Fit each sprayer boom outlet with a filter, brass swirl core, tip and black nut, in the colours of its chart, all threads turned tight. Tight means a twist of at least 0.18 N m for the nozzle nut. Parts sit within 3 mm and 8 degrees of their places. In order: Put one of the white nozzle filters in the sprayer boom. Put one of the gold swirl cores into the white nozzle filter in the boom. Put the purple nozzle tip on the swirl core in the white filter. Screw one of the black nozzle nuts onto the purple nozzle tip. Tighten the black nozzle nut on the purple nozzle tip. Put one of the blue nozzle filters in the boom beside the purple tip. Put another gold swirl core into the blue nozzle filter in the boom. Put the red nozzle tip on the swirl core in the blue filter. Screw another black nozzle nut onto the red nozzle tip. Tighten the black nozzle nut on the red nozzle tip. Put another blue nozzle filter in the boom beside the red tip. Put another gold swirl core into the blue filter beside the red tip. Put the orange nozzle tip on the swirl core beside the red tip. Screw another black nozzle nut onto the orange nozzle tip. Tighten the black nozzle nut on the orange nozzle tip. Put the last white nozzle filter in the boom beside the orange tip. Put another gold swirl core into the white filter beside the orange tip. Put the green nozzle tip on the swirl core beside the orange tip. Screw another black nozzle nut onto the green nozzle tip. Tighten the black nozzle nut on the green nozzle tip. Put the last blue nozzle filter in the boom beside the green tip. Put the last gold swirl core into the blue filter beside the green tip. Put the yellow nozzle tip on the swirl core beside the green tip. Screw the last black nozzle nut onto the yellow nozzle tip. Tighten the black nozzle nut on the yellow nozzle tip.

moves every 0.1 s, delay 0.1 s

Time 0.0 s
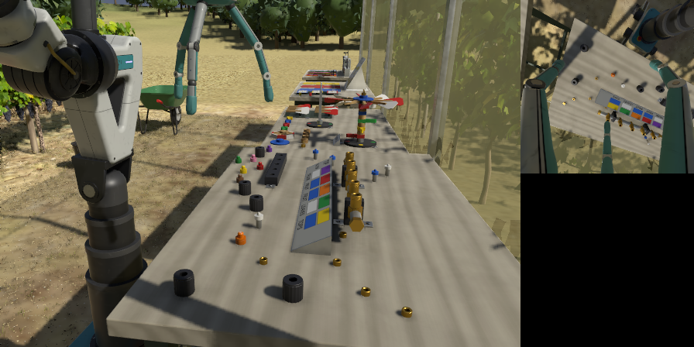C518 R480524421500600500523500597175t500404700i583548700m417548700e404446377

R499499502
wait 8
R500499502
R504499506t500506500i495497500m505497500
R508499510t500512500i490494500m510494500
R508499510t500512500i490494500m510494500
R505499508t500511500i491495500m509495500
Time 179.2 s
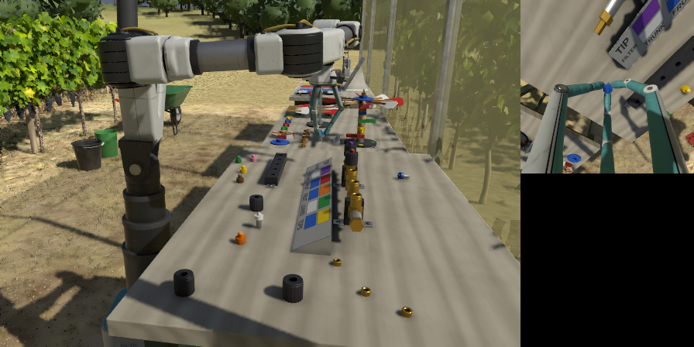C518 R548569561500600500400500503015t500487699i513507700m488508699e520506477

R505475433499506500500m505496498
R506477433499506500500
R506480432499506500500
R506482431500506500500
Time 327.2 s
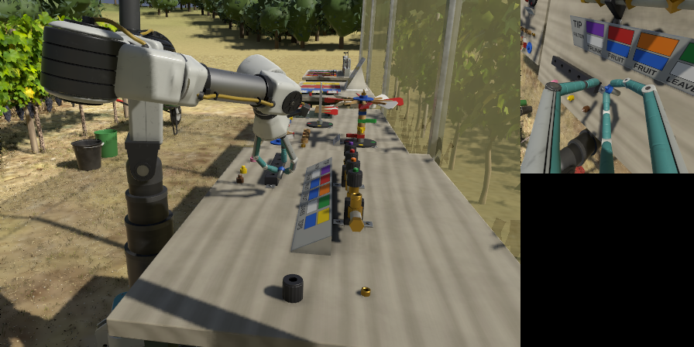C518 R513578498519579558474561425024t500475699i514506701m486506701e440507393

R499508497521501492500
R500510497521501492500
R500511497521501492500
R499511497521500491500
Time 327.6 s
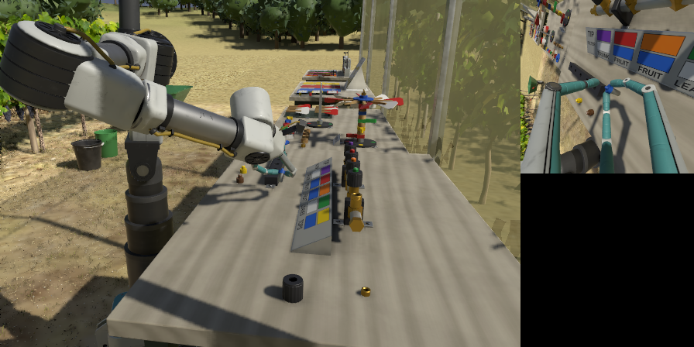C518 R514580498525561575479579443024t500475699i514506701m486506701e427508394

R498511498521500491500
R498512499522500491500
R497512501522500492500e483543508
R498511502520500493500e506512500
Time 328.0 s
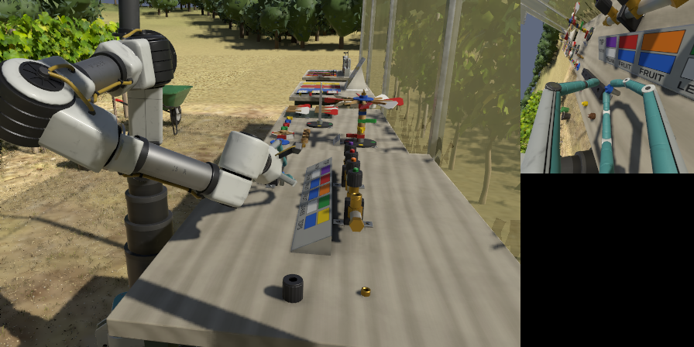C518 R514583498530539587487592463024t500475699i514506701m486506701e418521395

R498511501517500494500e528484493
R499511500514501495500e539472491
R500508499509501496500e530481495
Re516491497
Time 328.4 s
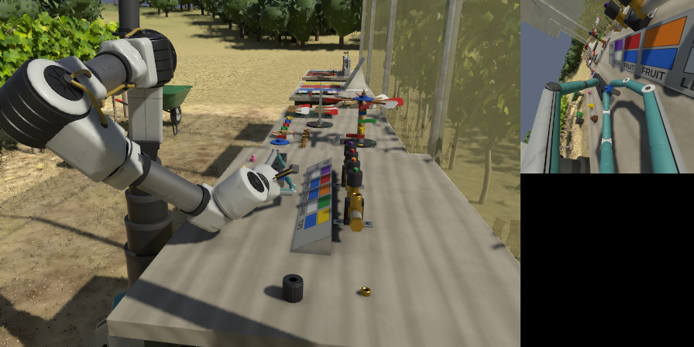C518 R513585499531519593493598482024t500475699i514506701m486506701e424521394

hold
R500499501
hold
hold
hold
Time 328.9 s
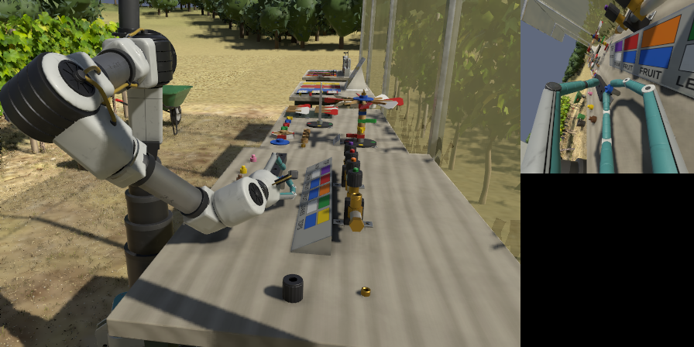C518 R514585498532516593495599485024t500475699i514506701m486506701e428519394

hold
hold
R500499501
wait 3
R499500501
R499502501
R499505500e506498499
R499506500e508496498
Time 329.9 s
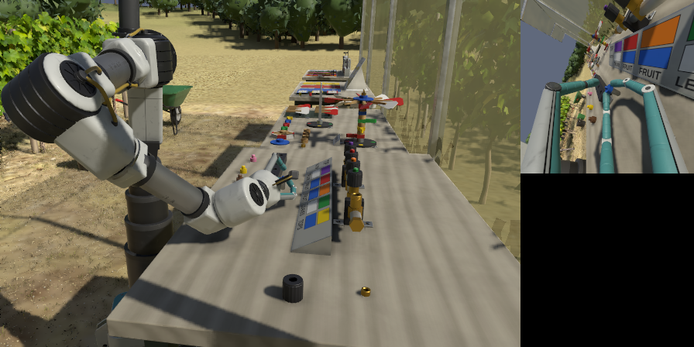C518 R514586498532516593495599485024t500475699i514506701m486506701e428519394

R499507501e510496498
R499506501e510496499
R499506501
hold
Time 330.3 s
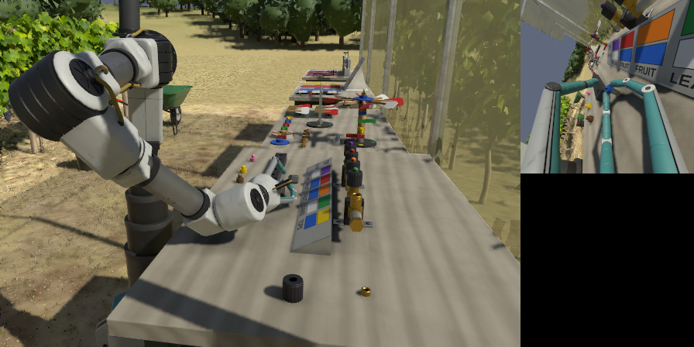C518 R514588498532516593495599485024t500475699i514506701m486506701e431518393

hold
hold
hold
R499500498
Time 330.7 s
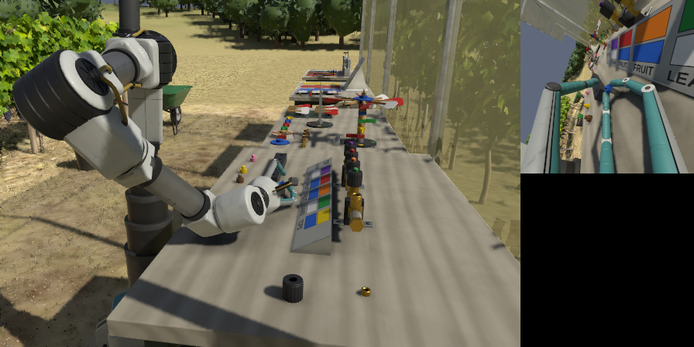C518 R514589498532516593495599485023t500475699i514505701m486505701e433518393

R499500495e502495500
R498500493e502492499
R498500493e504493500
R499500495
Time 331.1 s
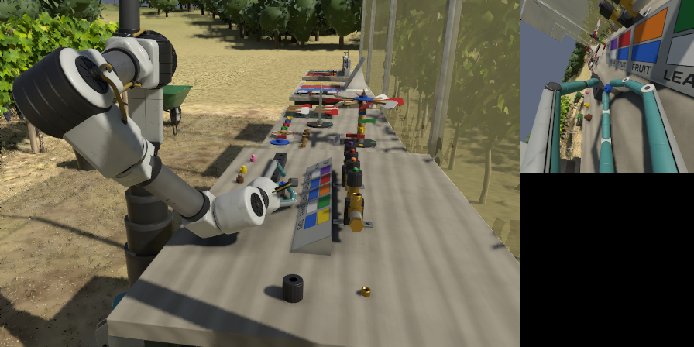C518 R514589497532516593495599485023t500475699i513504701m486504701e433517393

R499500497
hold
hold
hold
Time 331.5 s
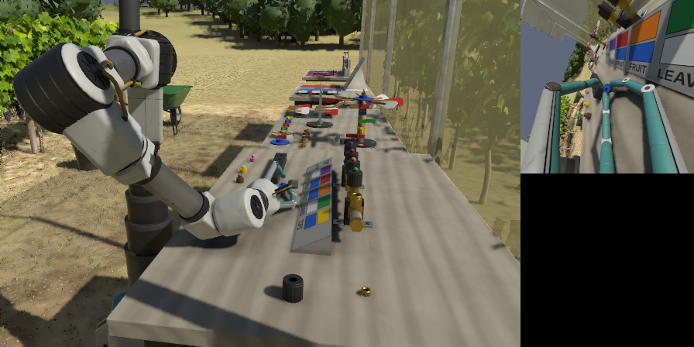C518 R514590495532516593495599485023t500475699i514505701m486505701e433516393

R499498501i496500499m504500499
R499497501i500499500m500499500e503496500
Rt500499500i501500500m499500500
Rt500498500i501501500m499501500
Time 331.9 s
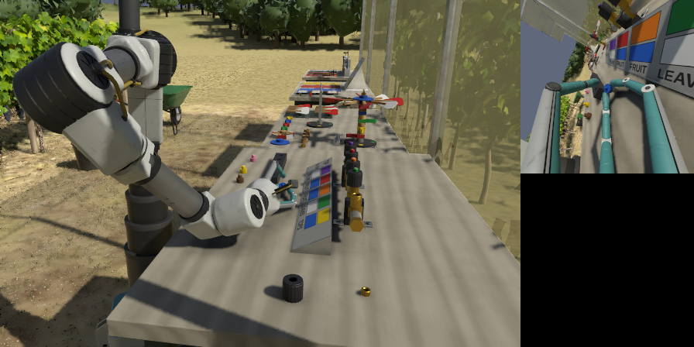C518 R514589495532516593495599485024t500475699i514505702m486505702e433515393

Rt500497500i502502500m498502500
Rt500496500i502502500m498502500
Rt500492500i508506499m492506499
Ri510508498m490508498
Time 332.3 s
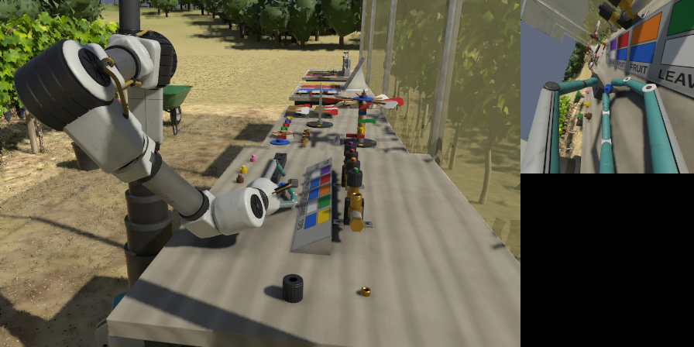C518 R514589495532516593495599485029t500472699i516506702m484506702e434514393

Rt500497500i507507498m493506498
Rt500502500
Rt500504500m500501500
R499496501i499500500m501500500
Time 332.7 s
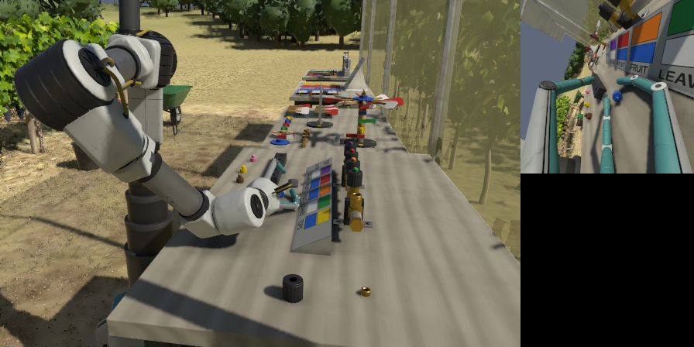C518 R514589495532516593495599485047t500466699i525514700m475513700e434514393

R499487501t500501500
R499477501t500505499i492496498m508496498
R499471501t500501500i499500500m501500500
R499472501497500501500t500503499i497498499m504498499
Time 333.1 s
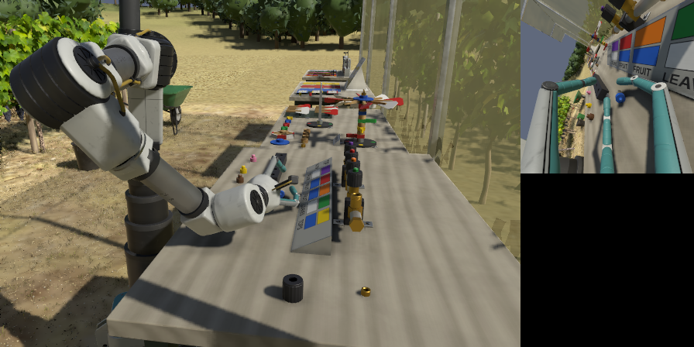C518 R514586495532516593495599485042t500470699i523513699m477513699e431513393

R499479501491500503500t500500501i504502501m496502501
R500487502485500505500
R500492503481500506500t500500501
R500494502480501507500m499501500
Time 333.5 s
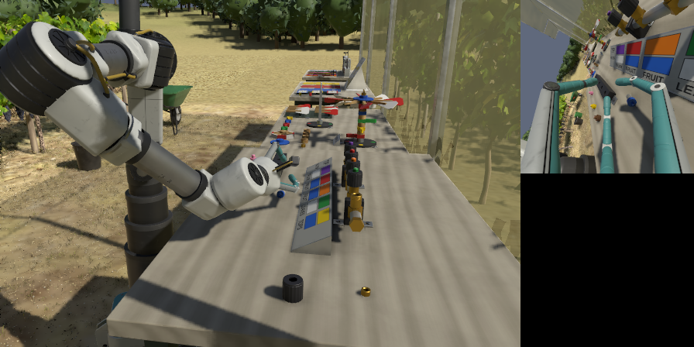C518 R514579495532524592492597477041t500472700i523513699m477513699e426508394

R500494503479500507500
R500495503479500508500
R501496503479500508500
R501496504479500507500
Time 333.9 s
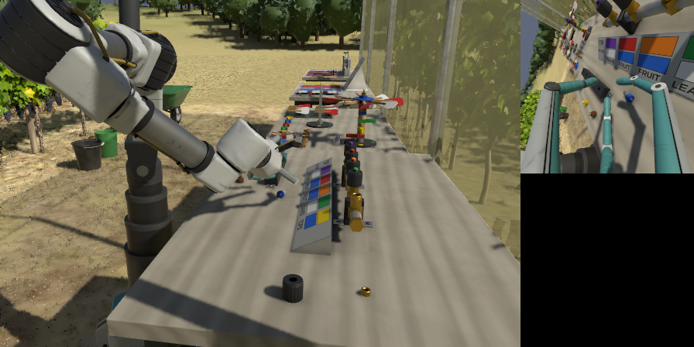C518 R514580495529548583484588455042t500472700i524514699m476514699e427497395

R501495505479500507500
R501495506479500507500e537450515
R501496506479500507500e541449520
R502497506479500507500e544449525
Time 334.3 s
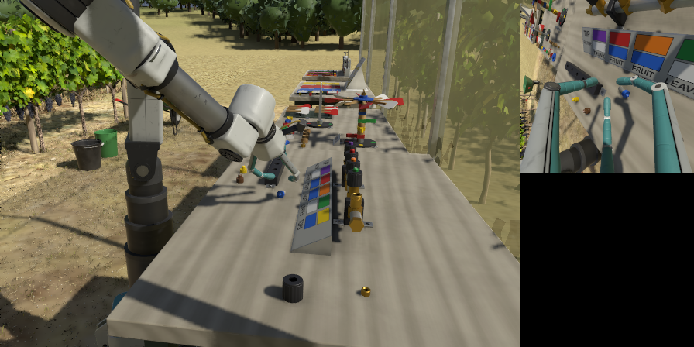C518 R514580495524568569477573436042t500472700i524514699m476514699e437481398

R501497506479500508500e548445533
R502497507479500508500e552441544
R501497508478500508500e553439554
R501498509479500507500e551443561
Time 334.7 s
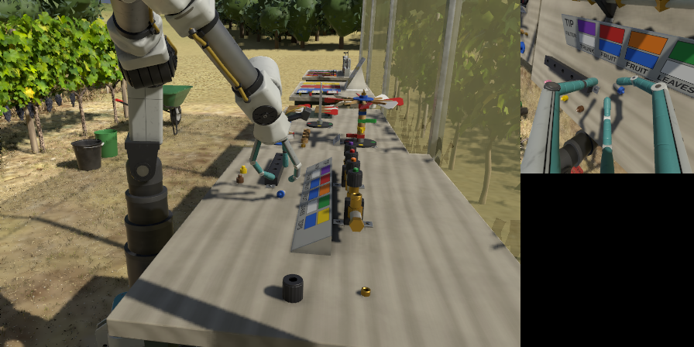C518 R514581495518585550472553420042t500472700i524514699m476514699e453462409

R501499510479500507500e548451565
R501500509479500507500e544459566
R500500509479499508500e541471562
R500501509479499508500e539486548
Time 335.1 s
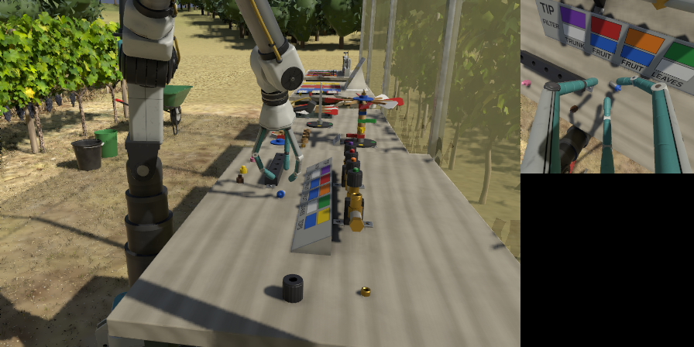C518 R514581496510595528468530410042t500472700i524514699m476514699e470443431

R500501508479500508500e539501532
R501501506482500506500e535510518
R502500504488501503500e524510508
hold
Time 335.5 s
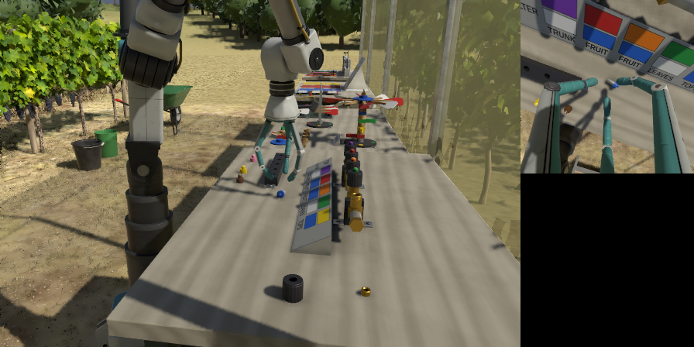C518 R514582497501600505467505406042t500472700i524514699m476514699e482440446

R499498501498500500500
hold
hold
hold
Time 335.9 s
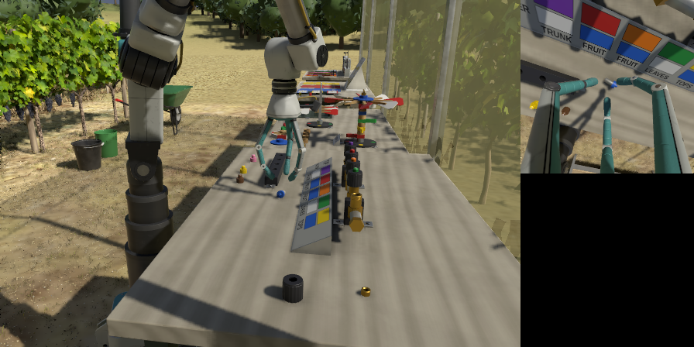C518 R514582497500600500467500406042t500472700i524514699m476514699e485441447

R499499500
R500498499500501500500
R501496497500502500500
R502494494500503499500
R502492491500504498500
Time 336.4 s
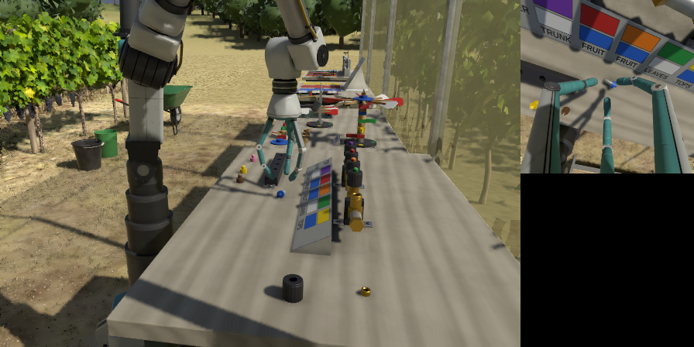C518 R515582496500600500466500406042t500472700i524514699m476514699e485441446

R503490488500505498500e485502482
R504487485500506498500e481503478
R505486482500507498500e479505474
R504485480501508497500e475505472
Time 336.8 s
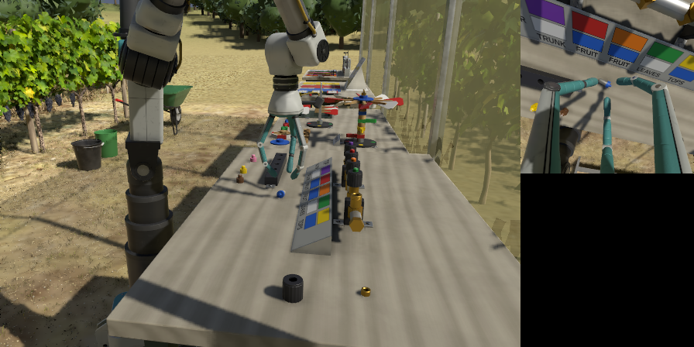C518 R516579492502600500462501408042t500472700i524514699m476514699e480441442

R503484479501509497500e472507470
R502483478502510497500e469509468
R501483478503511498500e467513467
R500484478503511498500e466516465
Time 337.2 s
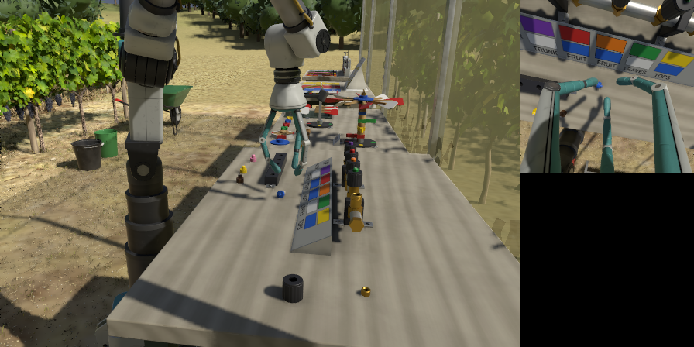C518 R518575486505600501454503411042t500472700i524514699m476514699e471442433

R498486478504511498500e466521464
R497487479505511499500e465525463
R495488481505510499500e466529463
R494490484506510500500e467534463
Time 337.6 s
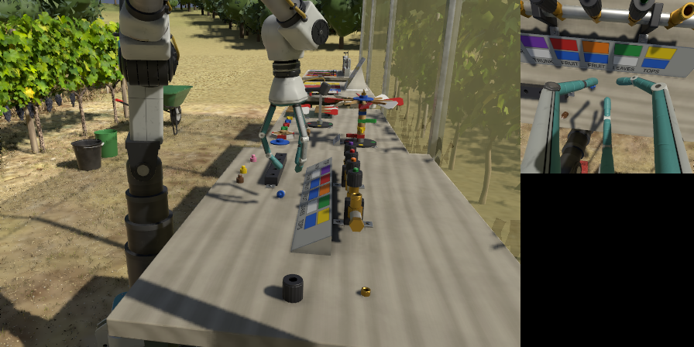C518 R518570479507600505443508418042t500472700i524514699m476514699e460448422

R493492488507509500500e470539464
R492495492508508501500e473543465
R491497496508507502500e477547467
R491499500508505502500e481550470
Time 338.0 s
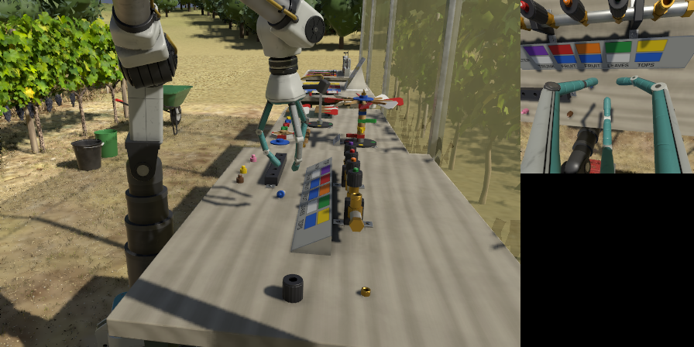C518 R516567474509599513434516427042t500472700i524514699m476514699e449459410

R491500504508504503500e486553472
R492500508508502503500e492555475
R492501512508500503500e498555479
R493501515508498503500e503555483
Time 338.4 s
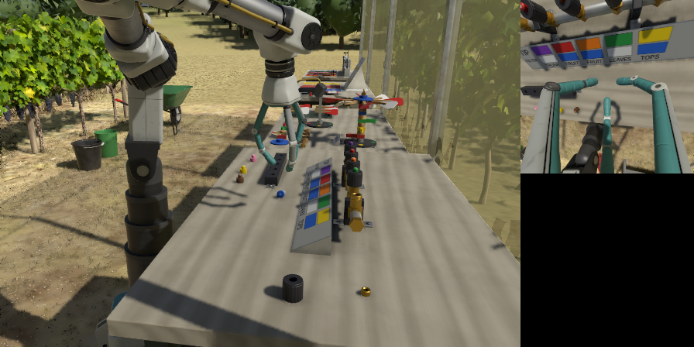C518 R513567474507597522430521432042t500472700i524514699m476514699e444475401

R494501519507497503500e509552487
R495500522506495504500e517549491
R496499523504494503500e521546494
R497498524503492503500e525541497
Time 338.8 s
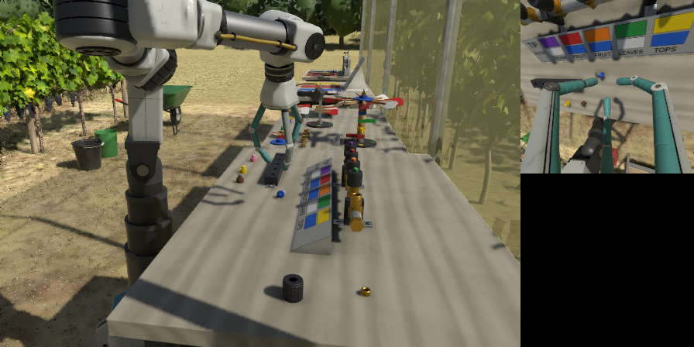C518 R511567480503595531431524432042t500472700i524514699m476514699e446493395

R497496524502491502500e528535501
R498495524500490502500e532529503
R499494523499490501500e534523506
R499493521497490500500
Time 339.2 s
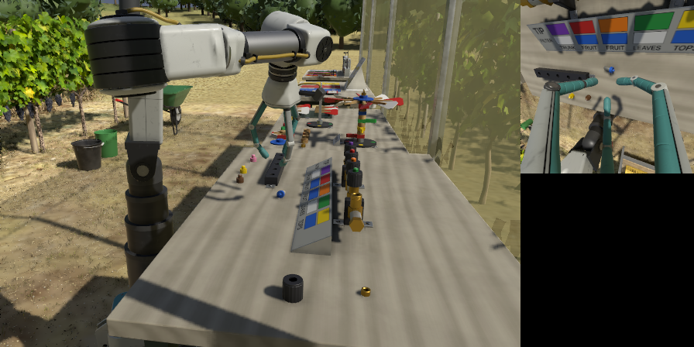C518 R510567488497594534437524426042t500472700i524514699m476514699e456506395

R499492519496489500500
R499491518495489499500e535510511
R500490516494490499500e534502512
R501489514493490498500e531494512
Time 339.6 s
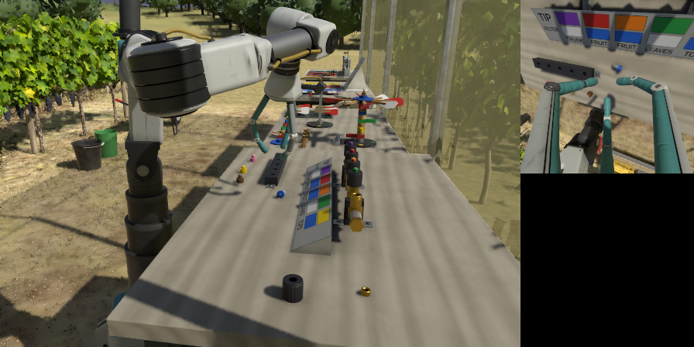C518 R510565494493595529446521419042t500472700i524514699m476514699e469513399

R501489511492491497500e529492514
R502489509491492497500e528491514
R503488507491493496500e525489514
R503488505491493496500e522488513
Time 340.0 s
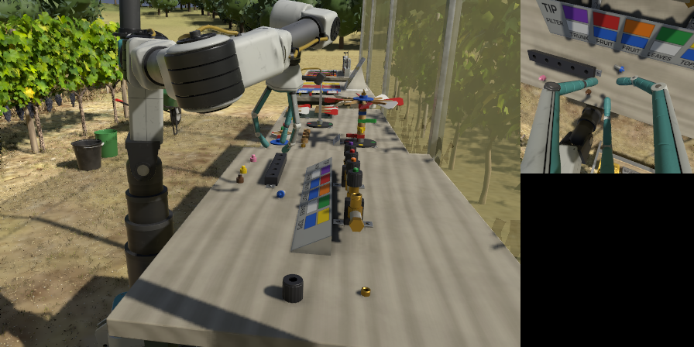C518 R511562497493597522454516412042t500472700i524514699m476514699e480511404

R503488504491494496500e520487513
R502489503492495497500e516486511
R502489502492496497500e513487509
R502490501493496497500e510487507
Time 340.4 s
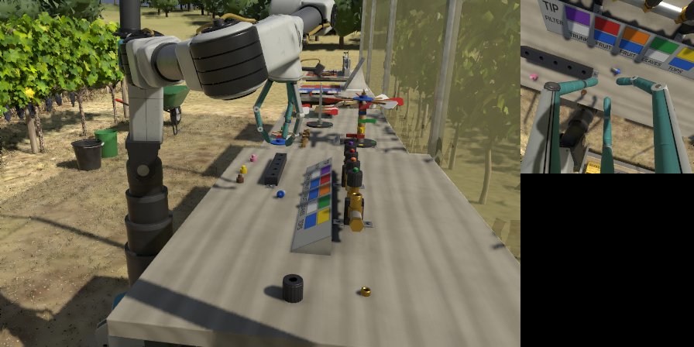C518 R512559497495599511462509408042t500472700i524514699m476514699e488507409

R502491501494497497500
R502492501495498497500
R501493501496498498500
R500495501497499498500
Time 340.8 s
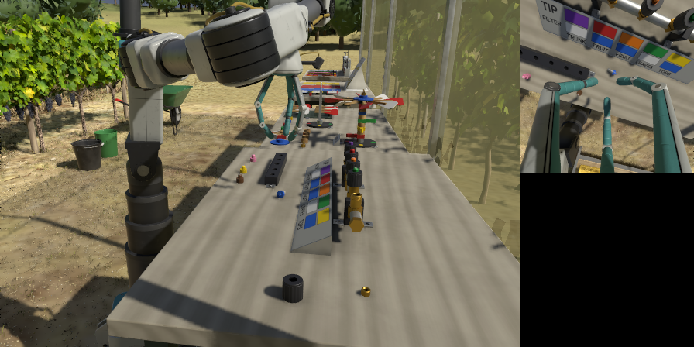C518 R514556497498600503466502406042t500472700i524514699m476514699e493503412

R499497501498499499500
R499498501
hold
hold
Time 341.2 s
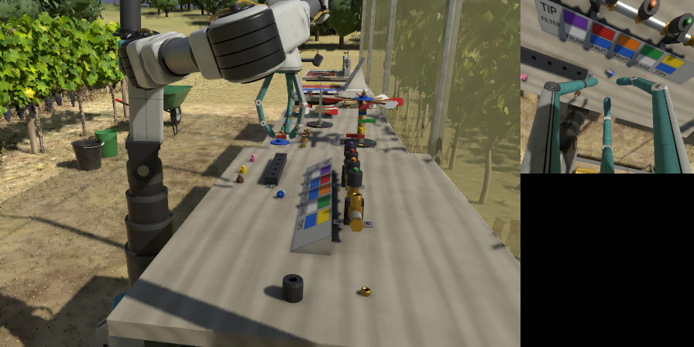C518 R514555497500600500467500406042t500472700i524514699m476514699e494502413

R498507501t500503499i498499499m502499499
R498516501t500507498i493496498m507496498
R498530500t500503499i497499499m502499499
R499541500t500505499i493496499m507496499e491512492
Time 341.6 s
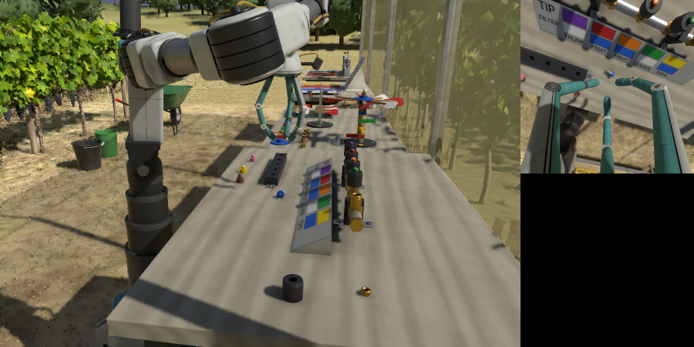C518 R514557497500600500467500406037t500475699i522512699m479512698e494502413

R499551500t500497501i503502501m497502501
R498554501t500497501
R498549501
R498539501i502501501m498501501
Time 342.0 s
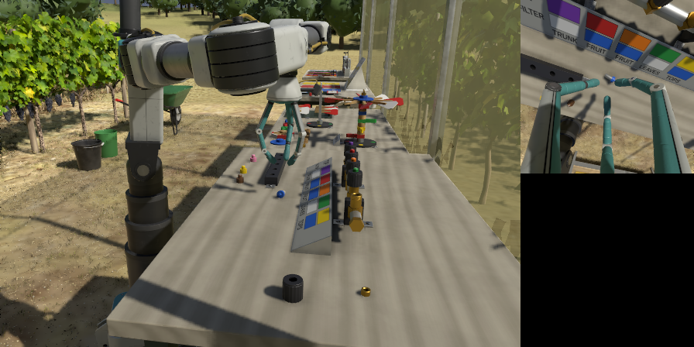C518 R514575497500600500467500406036t500475699i521512699m479512699e493507412

R498524501
hold
hold
R499500501
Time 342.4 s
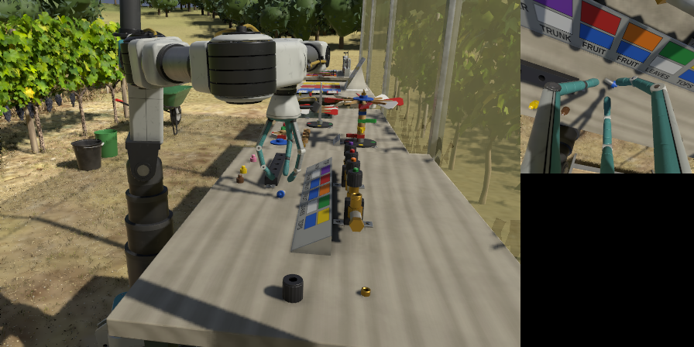C518 R514583497500600500467500406039t500475699i522513700m478513700e492510411

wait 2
R499499500
R500499498 B499502500
R502499496 B499505500
R503498494 B498507500
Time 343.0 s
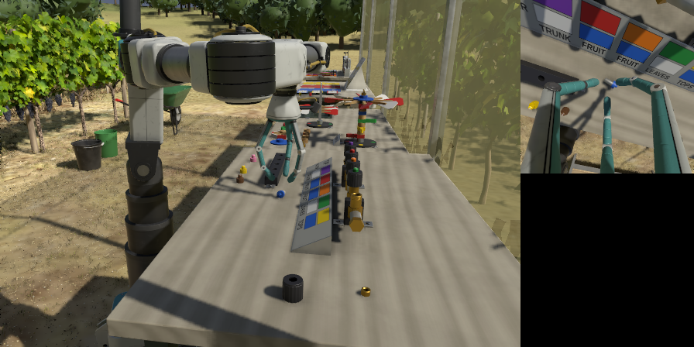C518 R514583496500600500467500406039t500475699i522513700m478513700e492510411

R504498493 B497509500
R505498490 B497511500
R506499487 B497513500
R508499485 B496514500
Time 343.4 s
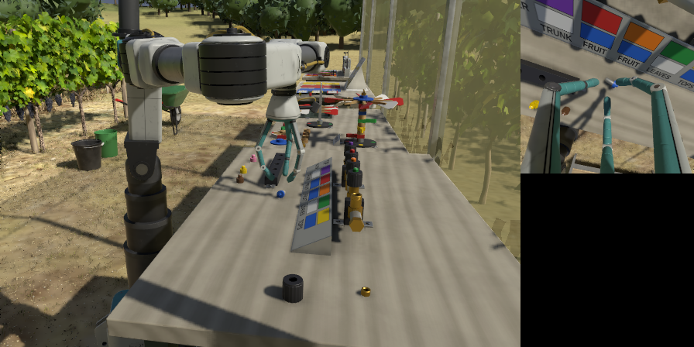C518 R514583497500600500467500406039t500475699i522513700m478513700e488510413

R509499484 B495514500
R509499483 B495514500
R509499483 B496514500
R509499483 B496514500
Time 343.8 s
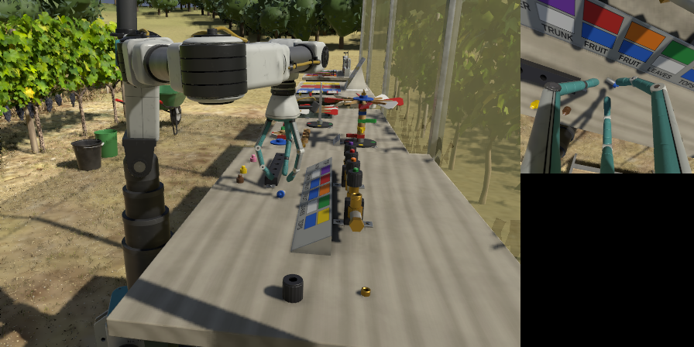C518 R513583498500600500467500406039t500475699i522513700m478513700e480511416

R508499484 B496514500
R507499485 B496513500
R507499487 B497511500
R506499489 B497508500
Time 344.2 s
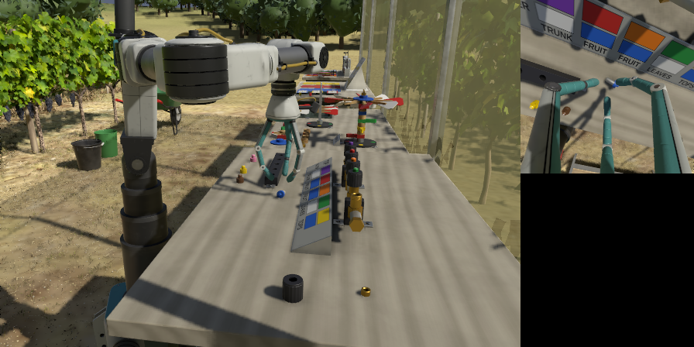C518 R513583497500600500467500406039t500475699i522513700m478513700e473511419

R505499491 B498506500
R503498493 B499504500
hold
hold
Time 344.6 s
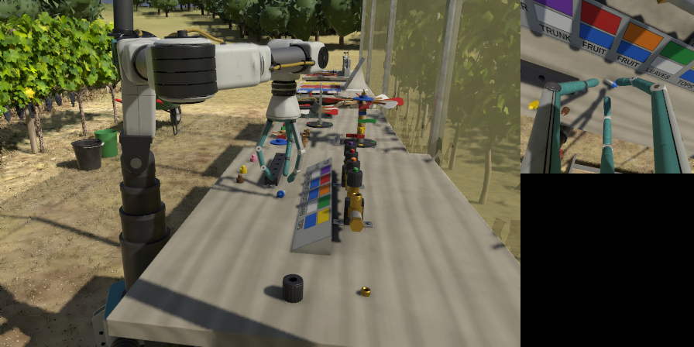C518 R514583497500600500467500406039t500475699i522513700m478513700e469511420

R499499500
hold
hold
R496501496500506500500
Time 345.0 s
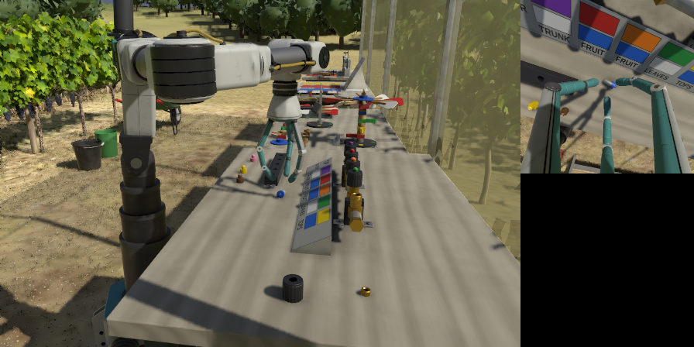C518 R514583496500600500467500406039t500475699i522513700m478513700e469511420

R494502490500511500500
R492504485500517500500
R492504484500522500500
R494503489499535500500
